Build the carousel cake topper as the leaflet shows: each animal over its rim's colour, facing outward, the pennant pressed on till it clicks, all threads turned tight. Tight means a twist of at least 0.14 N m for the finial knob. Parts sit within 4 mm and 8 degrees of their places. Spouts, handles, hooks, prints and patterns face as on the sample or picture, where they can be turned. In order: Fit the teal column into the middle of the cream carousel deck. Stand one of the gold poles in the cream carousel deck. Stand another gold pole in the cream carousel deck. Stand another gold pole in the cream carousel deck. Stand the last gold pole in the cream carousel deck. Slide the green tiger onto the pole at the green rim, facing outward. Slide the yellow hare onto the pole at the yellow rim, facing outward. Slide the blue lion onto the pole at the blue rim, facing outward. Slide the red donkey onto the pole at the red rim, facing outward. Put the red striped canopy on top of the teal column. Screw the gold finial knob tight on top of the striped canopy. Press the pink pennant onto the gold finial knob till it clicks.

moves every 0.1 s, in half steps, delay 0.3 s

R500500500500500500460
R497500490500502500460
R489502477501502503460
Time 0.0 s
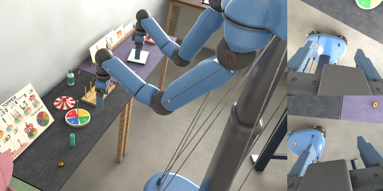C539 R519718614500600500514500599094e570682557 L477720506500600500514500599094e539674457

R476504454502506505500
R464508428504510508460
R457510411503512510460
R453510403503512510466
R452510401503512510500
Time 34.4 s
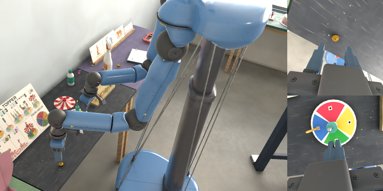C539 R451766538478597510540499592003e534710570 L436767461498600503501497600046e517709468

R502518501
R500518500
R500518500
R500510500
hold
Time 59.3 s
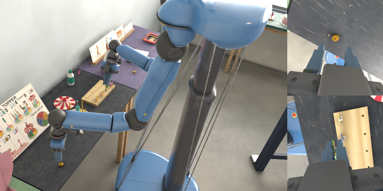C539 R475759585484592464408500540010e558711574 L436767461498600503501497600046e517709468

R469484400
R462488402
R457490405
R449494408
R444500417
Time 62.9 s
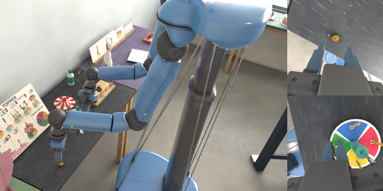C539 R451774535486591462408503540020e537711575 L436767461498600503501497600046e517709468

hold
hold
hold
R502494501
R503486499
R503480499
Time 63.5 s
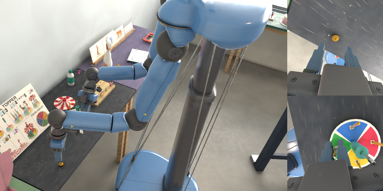C539 R451774535486591462408503540014e537711575 L436767461498600503501497600046e517709468

R504474499500500500521
R503464499
R501456498
R501452498
R502454501501502498500
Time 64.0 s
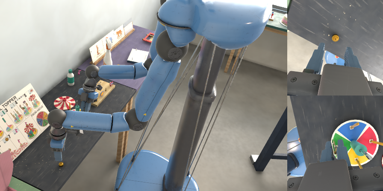C539 R452768534486591462408503540014e538711576 L436767461498600503501497600046e517709468

R501466503502512494500
R502478507502526488500
R502488511503532484500
R504492514503532484500
R505494517505532485500
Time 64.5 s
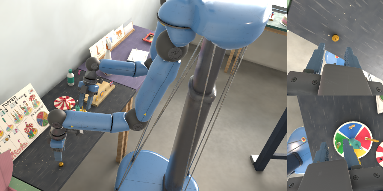C539 R452757535487592464411505546035e538711575 L436767461498600503501497600046e517709468

R506496519505534485500
R506498519505534487500
R504498518505532487500
R506500519505532487500
R504500518506534487500
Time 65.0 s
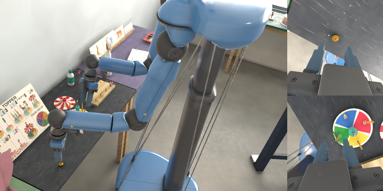C539 R454756539490595471432514572035e537711575 L436767461498600503501497600046e517709468

R506500519506534487500
R504500518506534489500
R504502518508534490500
R504500518508534490500
R506500519507534492500
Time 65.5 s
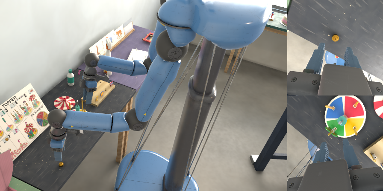C539 R455756544493598479460517590035e536711575 L436767461498600503501497600046e517709468

R506502519507534492500
R506502519507534492500
R504502518507534492500
R504502518508534494500
R504502518508534494500
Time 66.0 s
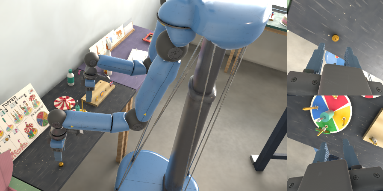C539 R456756550496599488493512599035e535711575 L436767461498600503501497600046e517709468

R506502519508534494500
R506502519508534494500
R504502518508536494500
R504502518508536496500
R504502518510534497500
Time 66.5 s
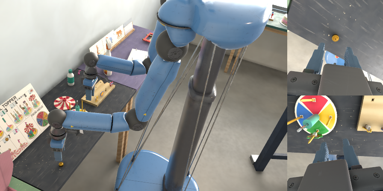C539 R458757555500600496527504596035e535710575 L436767461498600503501497600046e517709468

R507502517510534497500
R505502517510534497500
R506504519511534498500
R506504519511534500500
R504504518510534501500
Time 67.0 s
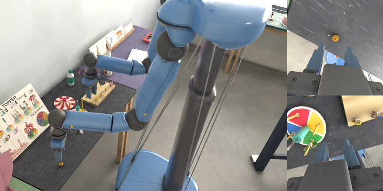C539 R459757560503600504557495582035e534710575 L436767461498600503501497600046e517709468

R504502518510534501500
R505502517511534500500
R504504518511534500500
R504504518512534502500
R507504517511534504500
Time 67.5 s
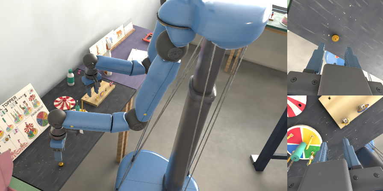C539 R460758565506599512581488558035e534710575 L436767461498600503501497600046e517709468

R507504517511534504500
R506506519512534502500
R504506518511534504500
R505506517513534505500
R505506517513532505500
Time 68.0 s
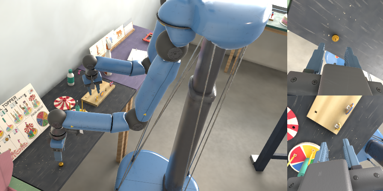C539 R461760570509597521595485527035e533710575 L436767461498600503501497600046e517709468

R503506516513532506500
R505506517513534506500
R505508517514534507500
R504510514514532507500
R502510511512530508500
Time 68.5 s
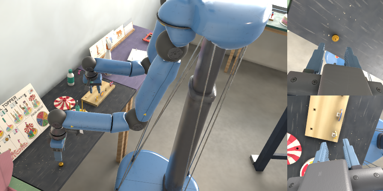C539 R463762575513595529599489493035e533710575 L436767461498600503501497600046e517709468

R501510509512526508500
R502508505509520505500
R502506501505514504500
R502502501
hold
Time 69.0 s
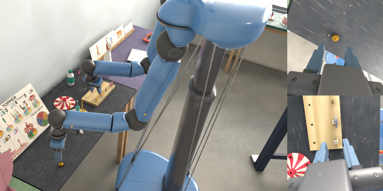C539 R463765578515592536593498465035e532710574 L436767461498600503501497600046e517709468

hold
hold
R502516505
R503532510
R503540510
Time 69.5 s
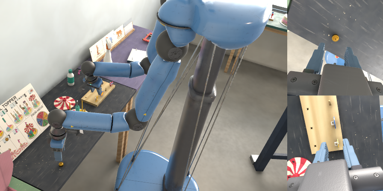C539 R464765578516592537592500460035e532710574 L436767461498600503501497600046e517709468

R502540505
R501530503
R500520500500500500473
R500510500
R500504500
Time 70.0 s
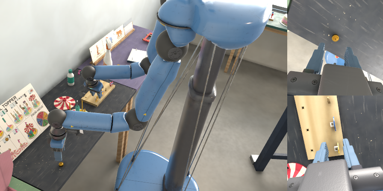C539 R464775580516592537592500460035e532710575 L436767461498600503501497600046e517709468

hold
hold
hold
hold
hold
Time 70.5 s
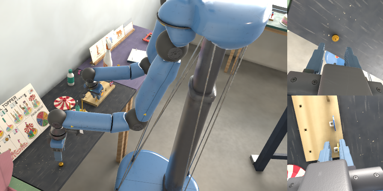C539 R464776580516592537592500460011e532710575 L436767461498600503501497600046e517709468

R500500500502500501496
hold
hold
R500478500
R498458499498498499500
R497460497496486499500
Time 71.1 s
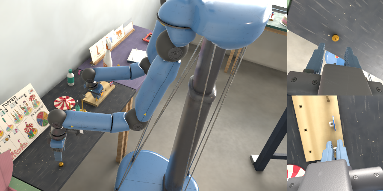C539 R464776580516591537592500460011e532710575 L436767461498600503501497600046e517709468

R494470494492472499500
R489476488492466499500
R487478483492464499500
R486478480492464499500
R485480482494464500500
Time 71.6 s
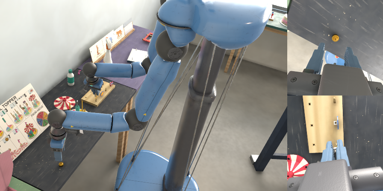C539 R463767578510593535597498477011e535711575 L436767461498600503501497600046e517709468

R483482481494464500500
R484482480495464502500
R484484478495464502500
R484484478497464501500
R483484477497464501500
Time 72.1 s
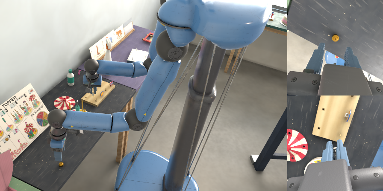C539 R458762573498595530599498512011e537711575 L436767461498600503501497600046e517709468

R483484477497462503500
R483486477499462504500
R483486477501464504500
R481486476501464504500
R481486476501464503500
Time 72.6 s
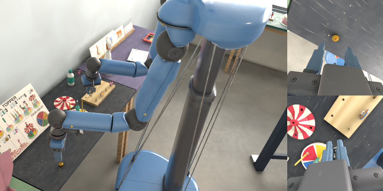C539 R454758567486596525589501546011e538711575 L436767461498600503501497600046e517709468

R481486476503464503500
R481488476504464506500
R481490476504464506500
R481494474504464506500
R483498475506466506500
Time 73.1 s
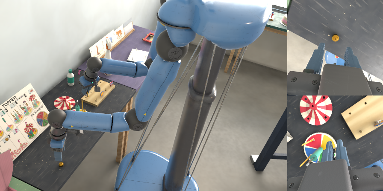C539 R448754560474594521567502574011e538711574 L436767461498600503501497600046e517709468

R486504480506468506500
R489508488505476504500
R496510494503486503500
R500506500502494501500
R502502501500498500500
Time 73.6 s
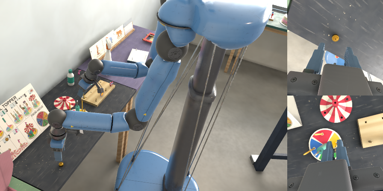C539 R444754554464592516542500591011e539711574 L436767461498600503501497600046e517709468

hold
hold
R502508501
R502518501500502500500
R502522501
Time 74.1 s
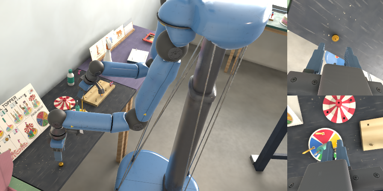C539 R444755554463591516539500592011e539711574 L436767461498600503501497600046e517709468

R500518500
R500510500
hold
R502500501
hold
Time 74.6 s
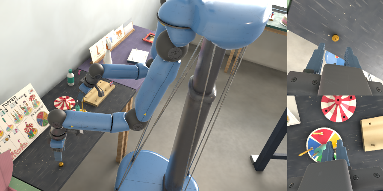C539 R444760554463591516540500592011e540711575 L436767461498600503501497600046e517709468

R500502500
R498510499
R499522497
R499534497503500499500
R497540497505500498500
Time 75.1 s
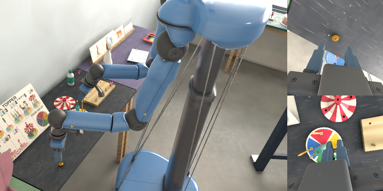C539 R444761554463592516540500592011e540711575 L436767461498600503501497600046e517709468

R498540499
R500534500
R502526501
R502516501497500501510
R501508503497500501503
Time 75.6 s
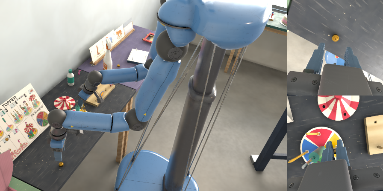C539 R444771554464592518540497592011e538711574 L436767461498600503501497600046e517709468

hold
R500500500
hold
hold
hold
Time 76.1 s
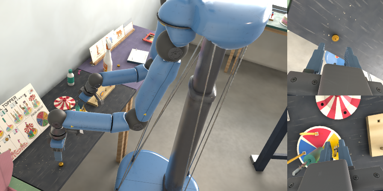C539 R444773554464592517540499592021e539711574 L436767461498600503501497600046e517709468

hold
hold
hold
R502494501
R501488503
R501480503
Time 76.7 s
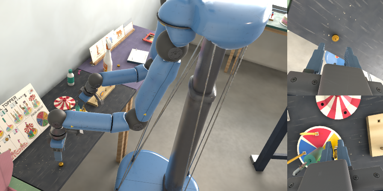C539 R444773554464592517540499592014e539711574 L436767461498600503501497600046e517709468

R503474503500500500521
R503464503
R501458503
R499452502
R501452503501498498500
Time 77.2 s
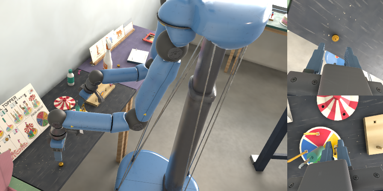C539 R444767555464592517540499592016e540711575 L436767461498600503501497600046e517709468

R506462508501484496500
R513474517501472492500
R519484526500466489500
R519492530499464491500
R521498531501464492500
